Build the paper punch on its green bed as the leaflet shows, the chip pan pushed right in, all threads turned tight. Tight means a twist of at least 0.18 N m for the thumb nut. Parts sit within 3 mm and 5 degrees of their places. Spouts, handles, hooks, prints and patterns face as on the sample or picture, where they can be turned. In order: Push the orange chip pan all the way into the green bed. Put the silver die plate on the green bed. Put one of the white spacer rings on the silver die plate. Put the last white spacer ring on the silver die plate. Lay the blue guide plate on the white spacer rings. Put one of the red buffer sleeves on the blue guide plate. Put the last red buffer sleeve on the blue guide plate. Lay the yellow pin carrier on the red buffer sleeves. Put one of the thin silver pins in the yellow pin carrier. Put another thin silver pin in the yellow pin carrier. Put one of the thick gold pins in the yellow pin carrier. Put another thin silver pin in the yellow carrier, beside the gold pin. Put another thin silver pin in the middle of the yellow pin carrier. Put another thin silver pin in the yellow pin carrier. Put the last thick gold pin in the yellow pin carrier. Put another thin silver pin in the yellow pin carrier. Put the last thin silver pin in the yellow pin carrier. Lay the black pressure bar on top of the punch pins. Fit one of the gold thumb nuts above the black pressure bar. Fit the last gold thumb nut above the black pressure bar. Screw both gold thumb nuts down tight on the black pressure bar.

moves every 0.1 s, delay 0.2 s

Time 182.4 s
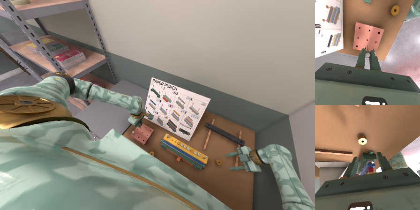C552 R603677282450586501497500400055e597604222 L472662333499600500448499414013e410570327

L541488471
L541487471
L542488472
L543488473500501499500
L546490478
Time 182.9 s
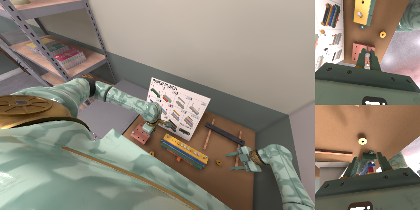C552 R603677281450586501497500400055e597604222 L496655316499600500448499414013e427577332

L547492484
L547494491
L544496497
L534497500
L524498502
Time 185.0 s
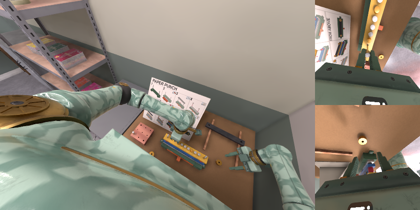C552 R603677282450586501497500400055e597605222 L529657309499600500448499414013e462586331

hold
L500495500
L499487500
L500482500
L499484500
L499490499
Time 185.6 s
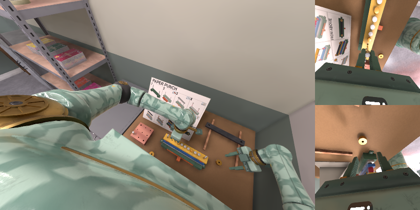C552 R603677281449586501497500400055e597604222 L528654309499600500448500414013e462584332

hold
hold
L500500500
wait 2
L500505500
L500510500
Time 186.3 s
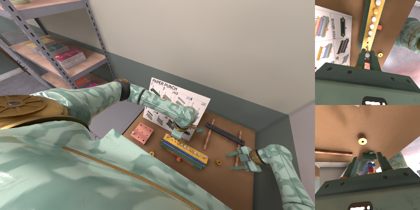C552 R603677281450586501497500400055e597604222 L528651309499600500448499414013e462582333

L500511500499500499500
L501508499
L500507500
L500507500
L500507500
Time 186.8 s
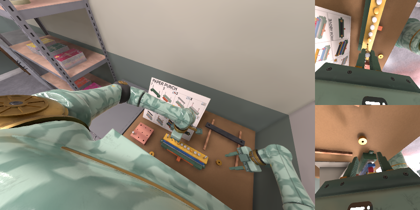C552 R603677281450586501497500400055e597604222 L529655309500600499448499414013e462584332

L500506499
hold
hold
L499500500
hold
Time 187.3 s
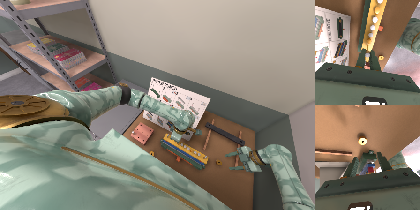C552 R603677281450586501497500400055e597604222 L529658309500600499448499414013e462586331

hold
hold
L500509500
L500517500
L499522499
L499521499501500500500
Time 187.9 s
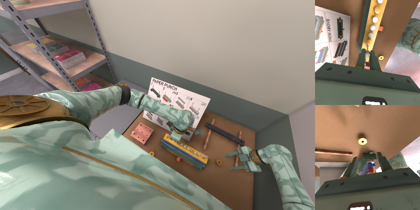C552 R603677281449586501497500400055e597604222 L529658309500600499448499414013e461587330

L500517500
L500511500
L500508499
L499508500
L499505500
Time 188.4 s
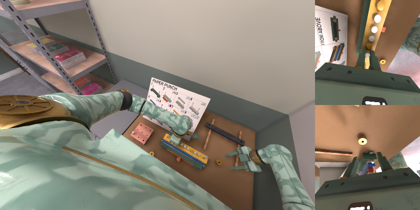C552 R603677282450586501497500400055e597604222 L529669309500600499448499414013e462591327

hold
hold
L500500500
hold
hold
hold
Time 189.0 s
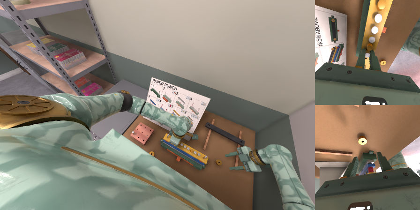C552 R603677281450586501497500400055e597605222 L529671308500600499448499414013e462592326

L499500500500500500516
hold
hold
hold
hold
hold
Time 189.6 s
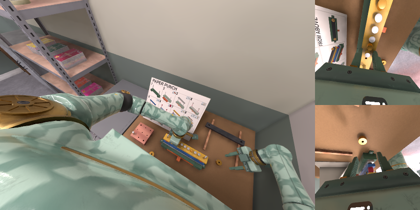C552 R603677282449586501497500400055e597604222 L529671309500600500448499414029e463592326

L499489500
L498477500
L492465502
L483459505500500500503
L470463509
L459471512
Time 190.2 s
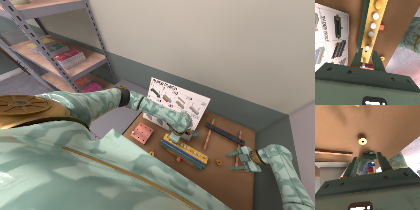C552 R603677281449586501497500400055e597604222 L527663309500600500448500414029e460588329

L452484514
L450494514
L450507514
L451517514
L452524513500501501500
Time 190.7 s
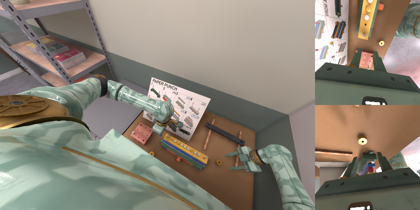C552 R603677281449586501497500400055e597604222 L504650316500600500448500414032e439578335

L454526513
L455526513
L455526513
L455526513
L455527513
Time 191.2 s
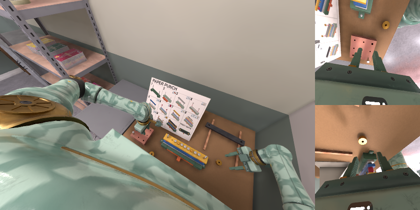C552 R603677281449586501497500400055e597604222 L482662322500600499448499415032e417575329

L457526513
L461525511
L475525507
L490525503
L499522500
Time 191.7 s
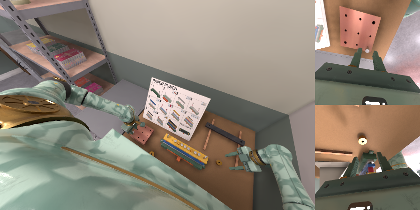C552 R603677281450586501497500400055e597605222 L458677329499600499448499415032e406573323

L501517500
L500510499
hold
L500500500
hold
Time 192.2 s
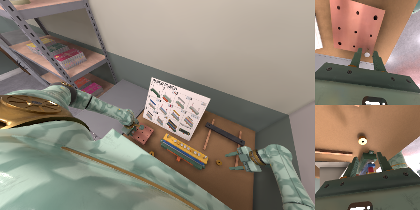C552 R603677281450586501497500400055e597604222 L457686329499600499448499415032e409578322

L501499500500500500476
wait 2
L499500500
hold
L500500500500500500495
hold
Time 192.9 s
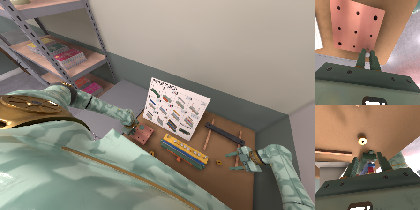C552 R603677281450586501497500400055e597605222 L457686329499600499448499415013e409578322

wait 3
L500488499
L500475499
L501461499
L504454496
L515455488
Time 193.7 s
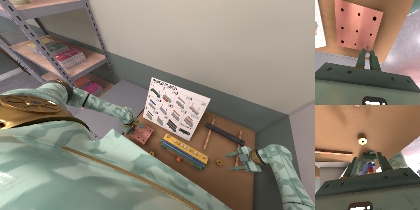C552 R603677281449586501497499400055e597604222 L457679329499600500447499415013e407575322

L527464479
L536475473
L541483470e525515512
L542487467
L542487467
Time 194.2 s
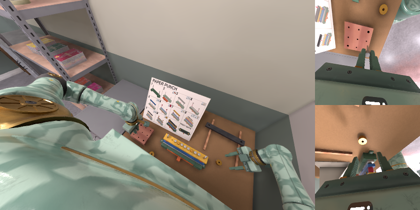C552 R603677282450586501497500400055e597604222 L467661322499600500448499415013e405569324

L543487467
L543487469500499500500
L546487473
L548488479
L551490492
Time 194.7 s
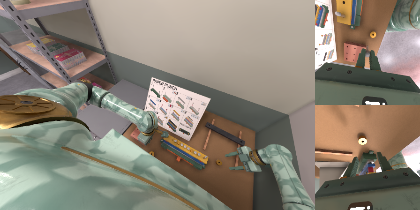C552 R603677281450586501497500400055e597605222 L492654304499600500448499414013e424580329

L550493506500500499500
L546495518
L540497525
L529499523
L519499517
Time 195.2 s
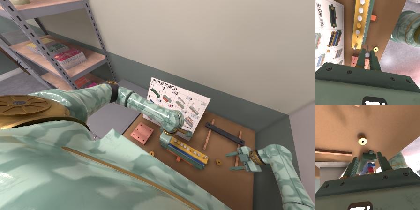C552 R603677282450586501497500400055e597605222 L517650305499600500448499414013e449585332

L508499508
L502499502
hold
hold
hold
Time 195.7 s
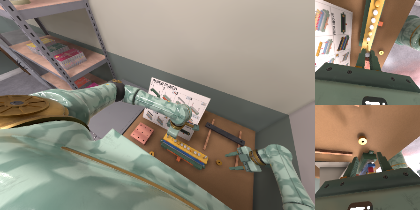C552 R603677281450586501497500400055e597605222 L524650311500600500448500414013e456584333

L500506500
L499511501500500499500
L499511500
L500509500
L500507500
L500507500
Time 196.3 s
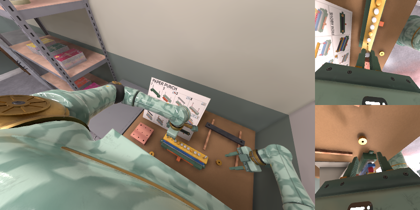C552 R603677281449586501497500400055e597604222 L524653311501600500448500414013e455585332

L500507500
L500507500
L499504500
hold
L499500500
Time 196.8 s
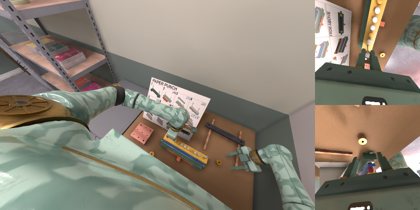C552 R603677281450586501497500400055e597605222 L524658311501600500448500414013e455587330

hold
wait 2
L500508500
L500517499
L500522499501500500500
L500521499
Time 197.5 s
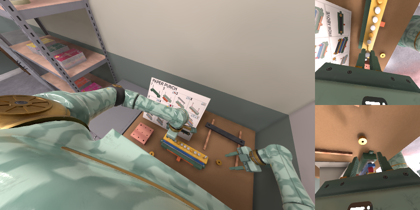C552 R603677281449586501497500400055e597604222 L524658312501600500448500414013e455588330

L500516499
L499511500
L499509500
L499508500
L500505500
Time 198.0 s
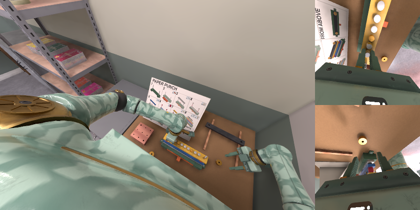C552 R603677282450586501497500400055e597605222 L524669311501600500448501414013e456592327

hold
hold
L499500500500500500516
hold
hold
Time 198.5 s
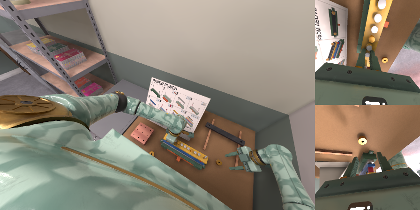C552 R603677282450586501497500400055e597604222 L524671311501600500448501414013e456593326

L500500499
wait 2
R495492502500500500515 L499488500
R490483506 L497474502
R485473509 L490462507500498500500
R481466512 L481458513500495500500
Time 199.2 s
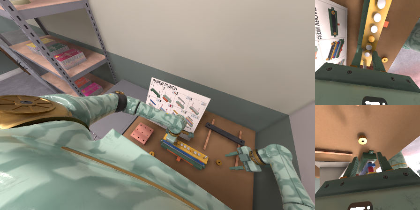C552 R603676282449586501497499400055e597605221 L524671311501600500448501414029e456592326

R478462513 L471467519500493501500
R477461513 L466482522499493501500
R478463512 L469508520499493501500
R481467511 L475529516499494501500
R486475509 L483532511500495501500
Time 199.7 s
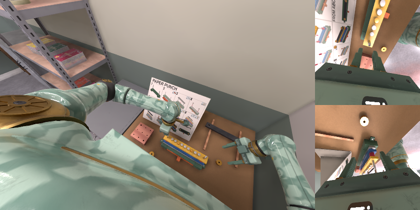C552 R593658288450587501497500400070e599604218 L513653319501600500456501410029e443582333

R491483506 L489524507
R496491503 L494512503500498500500
L497504500500499500500
hold
hold
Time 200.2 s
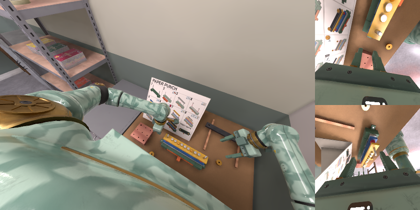C552 R586647292450587501497499400070e601602220 L505665324500600499463499407029e437586330

L501499500
B500500505
B500500514
R499499500 B500500525
B500500535
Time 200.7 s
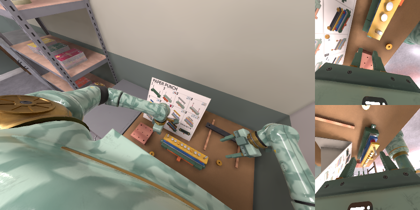C552 R586647292449586501497499400070e601602220 L505665324500600500463499407029e437586331

L499500500 B500500545
B500500554
B499500562
B499500569
B500500573
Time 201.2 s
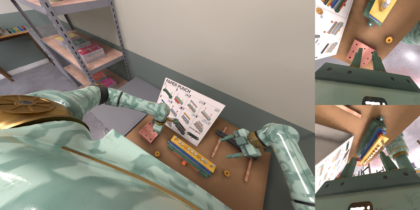C552 R586647292449586501497499400070e601602218 L505665324500600500463499407029e439586332

B500500577
B499500581
B499500582
B500500583
B500500582
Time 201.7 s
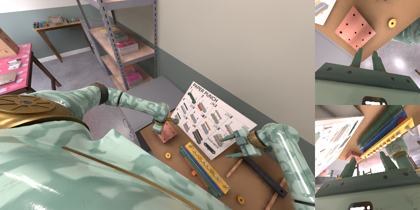C552 R586647292449586501497499400070e601602217 L505665324500600499463499407029e440586332

B500500578
B499500574
B499500570
B500500563
B500500556
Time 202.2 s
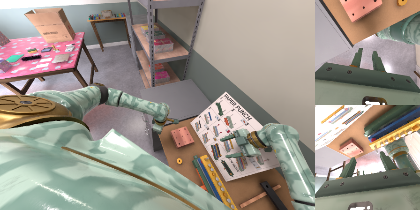C552 R586647292449586501497499400070e601602218 L505665324500600499463499407029e439586332

B500500547
B500500537
B500500527
B500500517
hold
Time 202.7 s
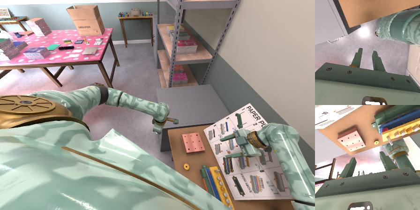C552 R586647292450586501497499400070e601602219 L505665324500600499463499407029e438586331

hold
R501500498 B500500500
R504500489500503499500
R507499478500507497500
R512500465500511496500
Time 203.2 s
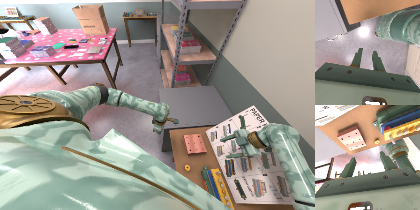C552 R586647291450586501497499400070e601602220 L505665324500600499463499407029e437586330

R515500456499514496500
R517501451499515495500e504496442
R518501451499516495500e500492442
R520504451498516495500e498488444
R522506451497516495500e497485447
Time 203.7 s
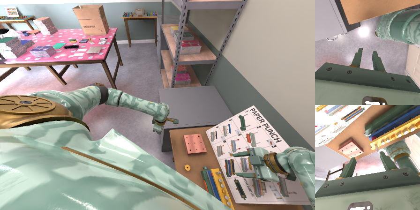C552 R593647274457590510476500403070e605601197 L505665324500600499463499407029e437586330

R524509452497515495500e494485452
R526511454497515495500e491485457
R528515456497516495500e487487463
R530518458496516495500e485491469
R531519459496516496500e485494476
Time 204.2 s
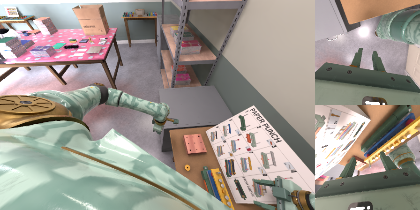C552 R606651246471594518447500415070e602594170 L505665324500600500463499407029e437586330

R531520459496516496500e485497480
R532520460496516496500e486498484
R532520460495515496500e487500488
R531520459495515496500
R531521459495516496500
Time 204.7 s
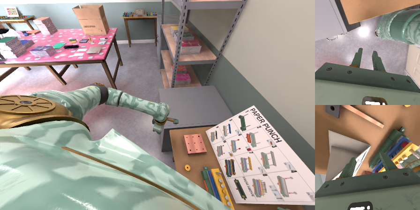C552 R623661225483597518425499434070e594591157 L505665324500600500463499407029e437586330

R531520459495517496500
R531520460495516497500
R531521459494516497500e499505505
R531520459494516498500e501506508
R530520459494516498500
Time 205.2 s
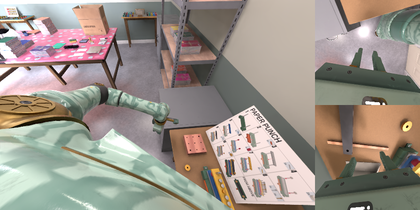C552 R638670205493599513410499456070e591591154 L505665324500600500463499407029e437586330

R531520460494516498500
R530519462495515498500
R526517465495514499500
R520514472496511499500
R514509482497508499500
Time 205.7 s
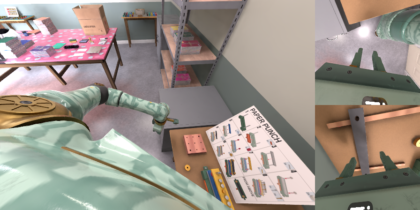C552 R656682182499600504401499486070e595594160 L505665324500600500463499407029e437586330

R507505492
hold
R500500500499500500500
hold
hold
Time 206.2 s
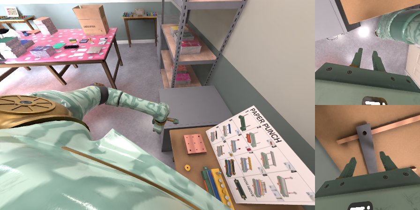C552 R661685175500600501400500495070e599594166 L505665324500600500463499407029e437586330

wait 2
R499504508
R498509516
R497514524
R496517528500501500500
R496518525
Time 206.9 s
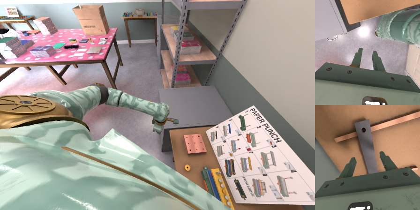C552 R661687179500600500400500495070e600595169 L505665324500600500463500407029e437586330

R497517518
R499515510
R500513504
R500508501
hold
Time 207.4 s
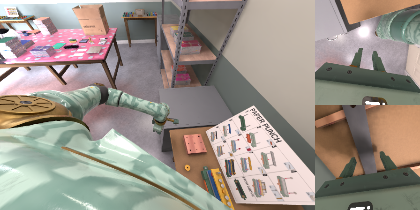C552 R659695189499600500400499496070e601600179 L505665324500600500463499407029e437586330

hold
hold
R499499500501500500460
hold
hold
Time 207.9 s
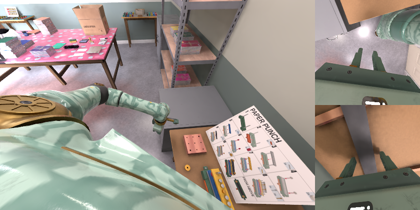C552 R659698189500600500400500496070e602600182 L505665324500600500463499407029e437586330

R500500499
hold
hold
hold
R500488500
R500474500
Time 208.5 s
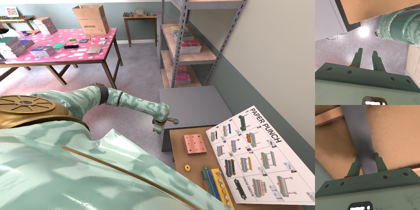C552 R659698189500600501400500496040e602600182 L505665324500600500463499407029e437586330

R499459500
R495449502
R487445505500498500500
R478449509500495500500e487481462
R469456512500492501500
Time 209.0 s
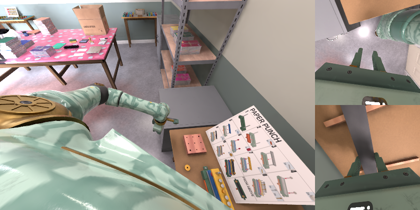C552 R658683190500600500400500496040e598596167 L505665324500600500463499407029e437586330

R461463514500490501500
R456468516500489501500
R455470518501488500500
R455472520501488501500
R454474523500488501500e492490488
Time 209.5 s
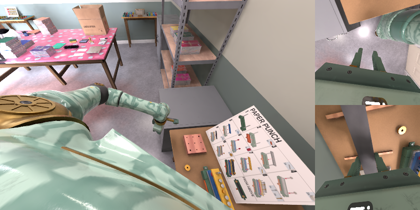C552 R644663195500600500401500484040e590586149 L505665324500600500463499407029e437586330

R456477528500489501500e499494496
R459481534500489501500
R464486540500488501500
R468490546501488500500e526505521
R471494549501488500500e527512530
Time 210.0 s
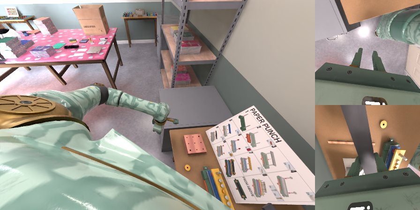C552 R619650208500600499407500463040e589582145 L505665324500600500463499407029e437586330

R474496551501488501500e526518537
R476497552501488501500e520523543
R476498552501489500500e512528547
R476498552501489500500e506530550
R475498552501488500500e501530553
